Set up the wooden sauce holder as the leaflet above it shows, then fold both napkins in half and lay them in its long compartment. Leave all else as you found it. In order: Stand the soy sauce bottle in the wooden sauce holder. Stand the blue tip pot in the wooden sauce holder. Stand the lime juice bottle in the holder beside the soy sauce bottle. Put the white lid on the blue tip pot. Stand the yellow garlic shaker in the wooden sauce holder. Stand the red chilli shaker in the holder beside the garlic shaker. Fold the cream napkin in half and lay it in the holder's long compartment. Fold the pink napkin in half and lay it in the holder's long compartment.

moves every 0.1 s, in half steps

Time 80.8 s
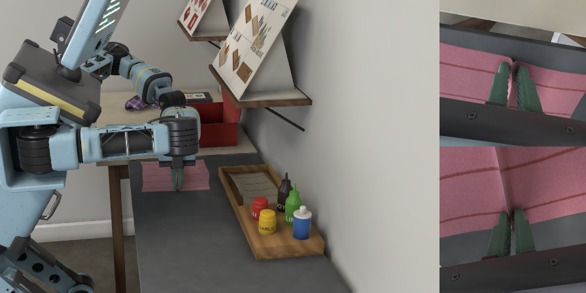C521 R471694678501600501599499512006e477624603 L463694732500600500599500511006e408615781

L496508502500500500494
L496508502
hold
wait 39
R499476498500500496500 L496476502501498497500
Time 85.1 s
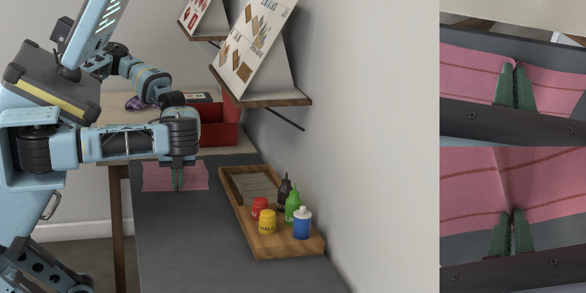C521 R471694678501600501599499512006e477624603 L463694732501600500599499511003e408615781

R501442497500500489500 L498442501502498490500
R505414496502500484495e498438495 L503414497502498484500
R508408490503498481500e496430486 L508408488503498481500e472470506
R525416473504498479500e499434468 L520416471504498479500e496466495
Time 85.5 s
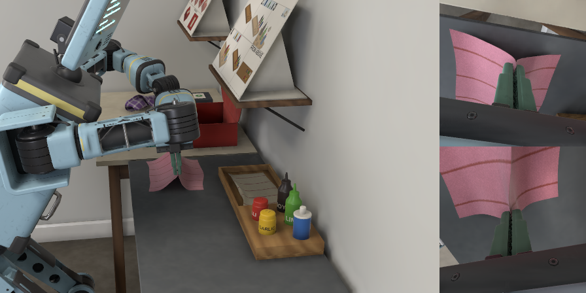C521 R472678677512599502599488513002e477612601 L463679731511599501599489513002e402611782

R543432454504498474500e501444449 L536432453504498474500e521464484
R554454439504498474500e503458433 L549452438506498473500
R559468432504498474500e502470427 L557466431506498473500
R562476428504498474500e500476421 L558474428504498474500
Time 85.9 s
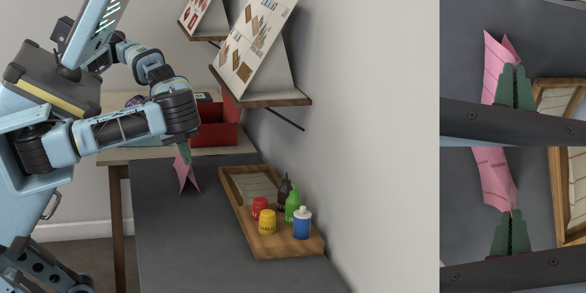C521 R482667665530595505594469514002e477603587 L473667719530595505594469514002e410603777

R562476428504498474500e495476421 L558476428504498474500
R560476429503498472500e493484422 L558476428504498474500
R562478428503498472500e490488423 L559478427503500472500
R570478436503498472500 L564480434505500472500
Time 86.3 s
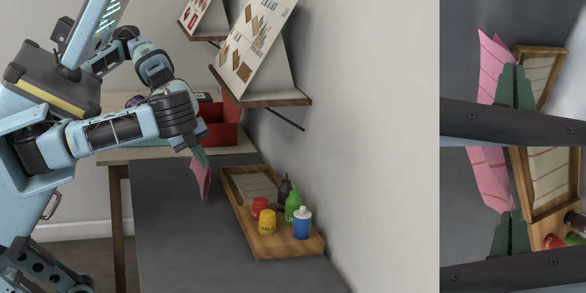C521 R495662649548587508586451514002e476599570 L485662703548587508586451514002e425597766

R577480446503498472500 L574482445505498472500
R584488462506500473500 L582488463505498472500
R591494479506500473500 L589492480503500472500
R595500497504500474500e505516496 L593498498504500474500e528512474
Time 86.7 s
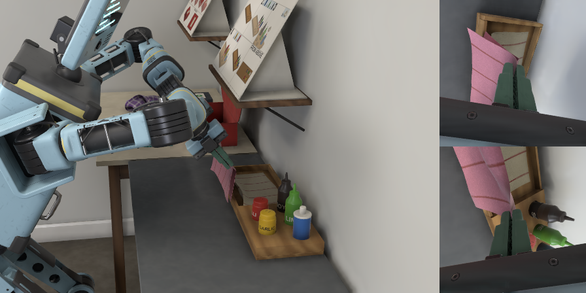C521 R513659640565576511574434513002e474601559 L503659694565575511574434513002e436598756

R594502510504500474500e508518514 L595502512505500476500
R593504517505500476500e511522519 L594504519505502476500
R593506517505500476500e512528523 L593506522505502476500
R593506517505500476500e512528527 L592506520505500476500
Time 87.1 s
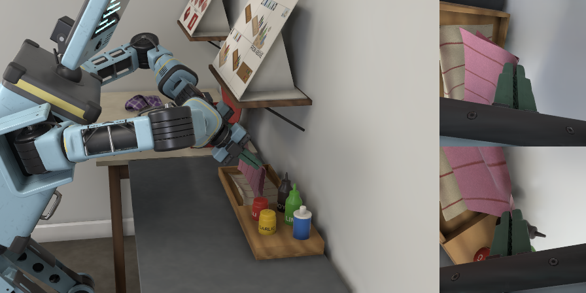C521 R534659642577562513562422511002e476606563 L523659697577563513562422511002e441602751

R587506518505500478500e511526530 L587506518505500478500
R573504516504500480500 L573504516504500480500
R556504512502500486500 L557502514502500486500
R530500508 L531502510
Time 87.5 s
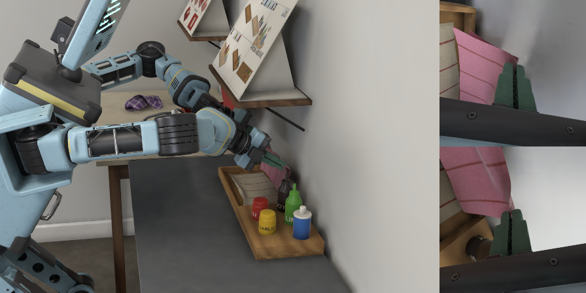C521 R550660645585551514550414509002e478611568 L539660699585551515551414509002e446608747

R508500503501500497500 L510500507501500497500
L499500503
hold
hold
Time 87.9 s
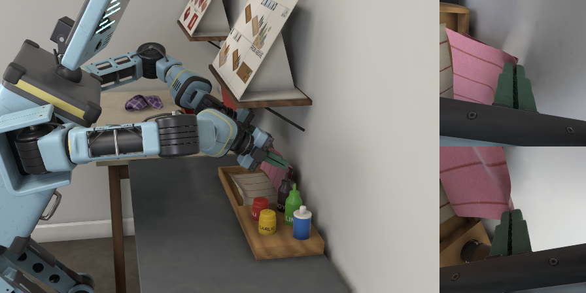C521 R551660646585550515549413509002e479611569 L540660700585550515549414508002e446609747

hold
hold
L501500502
hold
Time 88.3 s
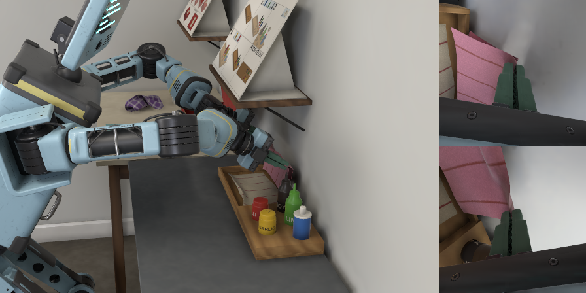C521 R551660646585550515549413508002e479611569 L541660700585550515549414508002e446609747

hold
hold
hold
hold
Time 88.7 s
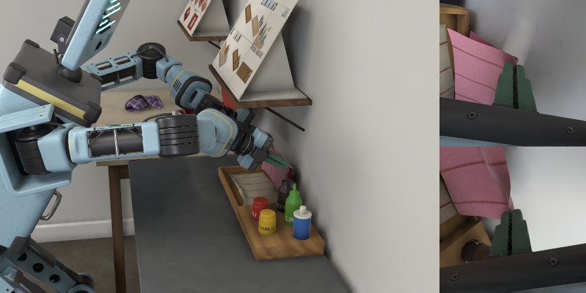C521 R551660646585550515549413508002e479611569 L541660700585550515550414508002e446609747

R488518499499500503500 L488520497499500503500
R474538496499500507500 L473538494499500507500
R466548493498500514500 L464546494499500512500
R462546493497500519500 L462544493497500519500e497500503
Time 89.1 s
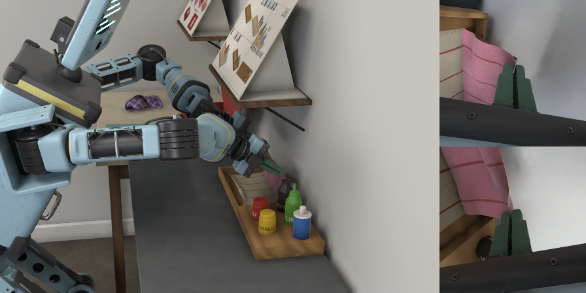C521 R547666645582555514554416509002e479614568 L536667699583554514554416509002e445611748

R457546493496500521500 L459548492495500522500e497498503
R457546493495500522500 L459546492495500522500
R457544493495500524500 L457546493495500524500
R457542493496500526500 L457544493496500526500
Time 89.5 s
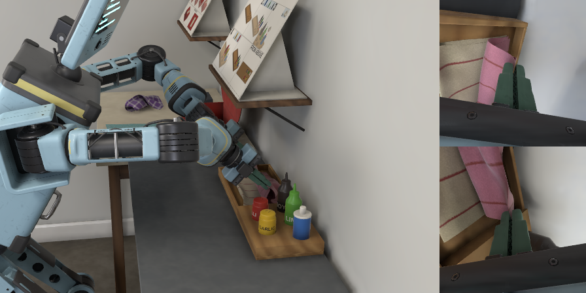C521 R538676643572568512567427512002e479615566 L527677698572568512567427512002e445611749

R462536493494500527500 L462536493497500528500
R466532493495500528500e500496500 L464532494496500530500
R466530493494500531500e500494504 L466530493494500531500e500496496
R466528493494500531500e501498506 L467528495493500529500e502496495
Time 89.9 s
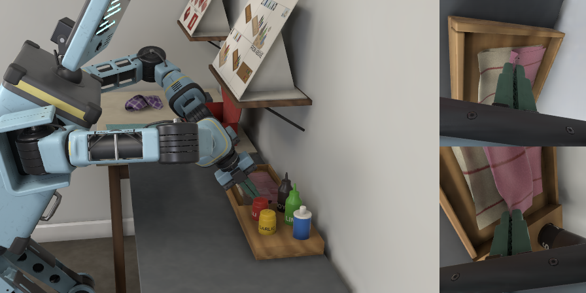C521 R530684642556582509581443514002e479615567 L519685697556582510581443513002e445612749

R472522497496500526500e501500506 L473522494494500525500
R477524497496500521500e502510504 L476524495495500522500
R487512499497500512500 L488510497497500512500
L495504498500500504500
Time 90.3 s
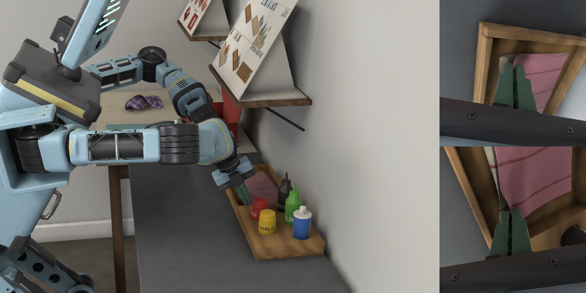C521 R525688641543590507589456515002e479616568 L514689696543590507589457515002e446612748

R500496500
hold
hold
hold
R500500500500500500515 L500500500500500500515
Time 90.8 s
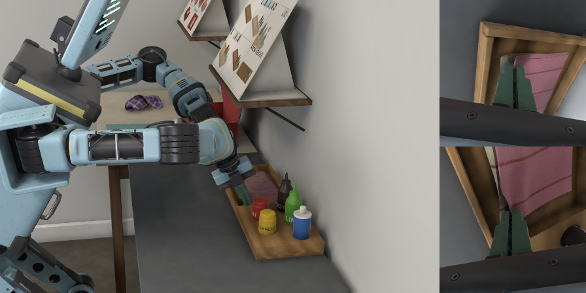C521 R525688641543590507589456515002e479616568 L514689695543590507589457515002e446612748

hold
hold
hold
hold
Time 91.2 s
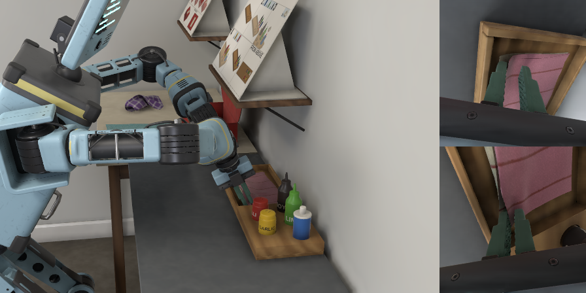C521 R525688641543590507589456515015e479616568 L514689695543590507589457515017e446612748

hold
R497494499 L498494501
R488474497501500502500 L487474499501500502500
R473454494500500504500 L473454494500500504500
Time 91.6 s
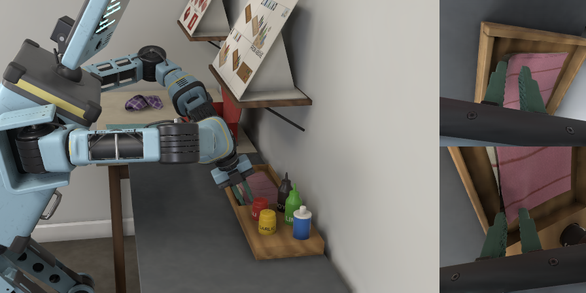C521 R524686641542590507589457515017e479615567 L513686696542590507589457515017e445611749

R457446493499500507500 L457446491498500505500
R445450490499500507500 L443450490499500507500
R433456488499500507500e488464479 L433456488500500509500e480464513
R431460487498500510500e488464479 L431460487498500510500e479466512
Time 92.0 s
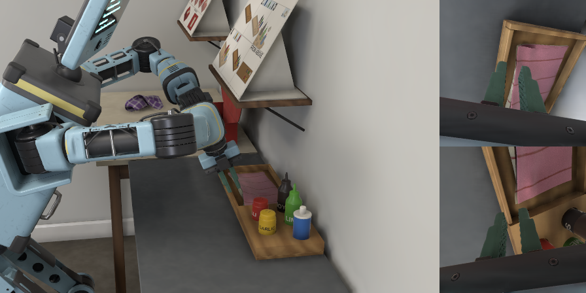C521 R512675639538592507591461516017e477608562 L501676693538592507591461515017e441603752

R440466489498500510500 L440466489497498508500
R455474492 L455476492499500507500
R476488495499500503500 L476488495
L493498499501500502500
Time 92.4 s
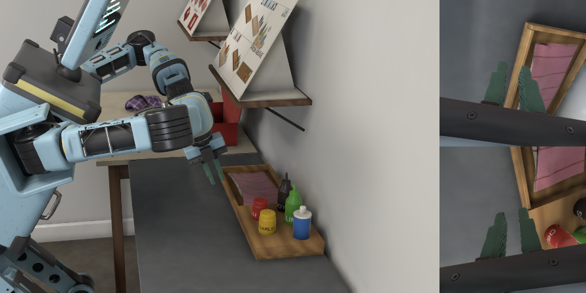C521 R502669637534594506592465516017e475604559 L491670692534594506593466515017e438599755

hold
hold
R483486497499500507540 L483488497499500507540
R466474493499500512540 L466474493497500512540
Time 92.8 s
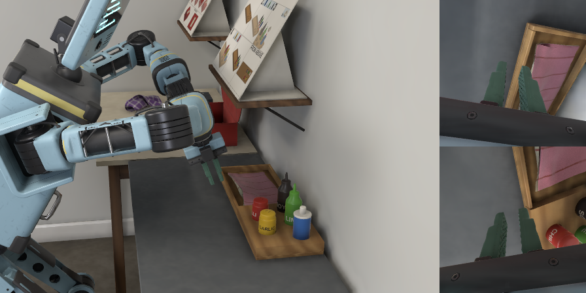C521 R501669637532595505593468516024e475603559 L490669692532595506593468516024e437599755

R457468493498500514540 L457468491498500514540
R457470493496500515532 L457470491498500514532
R464472494498500514500e492478497 L462474493498500514500
R472480495499500512500e494484496 L472478495499500512500
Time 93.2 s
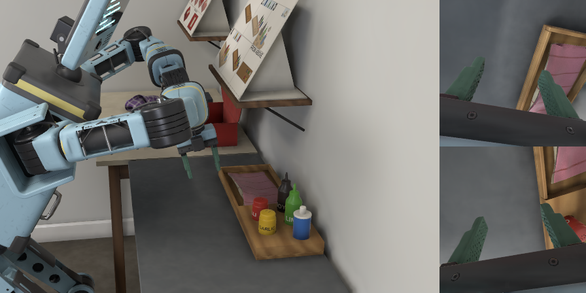C521 R492662636522597504596478516070e473599558 L481663690522597504596478516070e435596756

R483488497 L483488497
hold
R500500500
hold
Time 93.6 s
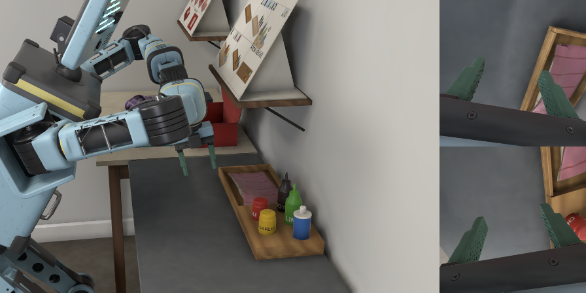C521 R490661635520598504597480517070e473598557 L479661690520598504597480516070e435595756

hold
hold
hold
hold
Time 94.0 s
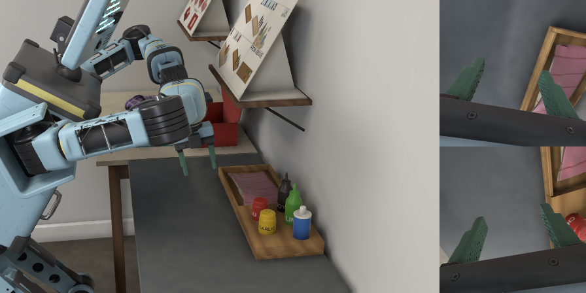C521 R490661635520598504597480517070e473599557 L479661690520598504597480516070e435595756

hold
hold
hold
hold
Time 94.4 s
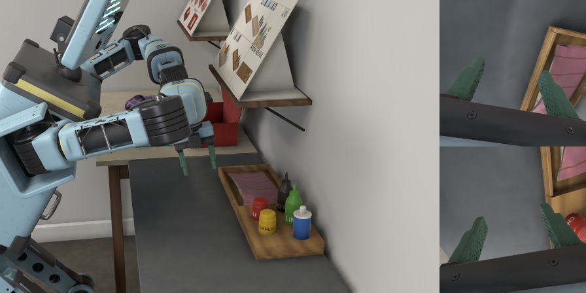C521 R490661635520598504597480517070e473599557 L479661690520598504597480516070e435595756

done
